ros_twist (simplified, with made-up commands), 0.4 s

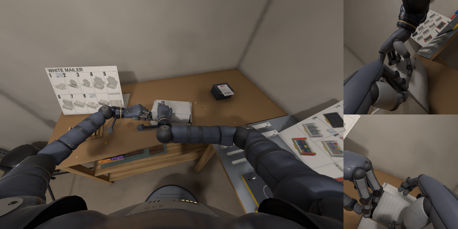R 537 73 113, 53 18 -83, 85 -7 52, 64, tips 14 9 124, 24 87 125, 6 87 125, -10 41 67, -22 39 59. L 519 139 87, 19 -63 -76, -1 77 -64, 1, tips 14 -38 123, 24 -53 126, 7 -55 125, -10 -41 63, -21 -39 57. Base. Head 1 52. Camera 124 1 630, 62 1 -79, 1 -100 0

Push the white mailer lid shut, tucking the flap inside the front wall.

right_twist: {linear: {x: -0.047, y: -0.008, z: -0.014}, angular: {x: -0.24, y: 1.09, z: -0.08}}
right_gripper: {position: 0.070}
right_thumb: {thumb_x: 0.003, thumb_y: 0.000, thumb_z: 0.000}
right_index: {index_x: 0.000, index_y: 0.000, index_z: 0.000}
right_middle: {middle_x: 0.000, middle_y: 0.000, middle_z: 0.000}
right_ring: {ring_x: 0.000, ring_y: 0.000, ring_z: -0.003}
right_little: {little_x: 0.000, little_y: 0.000, little_z: 0.000}
left_twist: {linear: {x: 0.001, y: 0.023, z: 0.040}, angular: {x: 0.01, y: 0.01, z: 0.00}}
left_gripper: {position: 0.020}
left_thumb: {thumb_x: 0.000, thumb_y: 0.025, thumb_z: 0.002}
left_index: {index_x: -0.002, index_y: -0.034, index_z: 0.000}
left_middle: {middle_x: 0.000, middle_y: -0.028, middle_z: 0.000}
left_ring: {ring_x: 0.000, ring_y: 0.000, ring_z: 0.003}
left_little: {little_x: 0.000, little_y: 0.000, little_z: 0.000}
cmd_vel: {linear: {x: 0.000, y: 0.000}, angular: {z: 0.000}}
head: {pan: 0.00, tilt: 0.00}
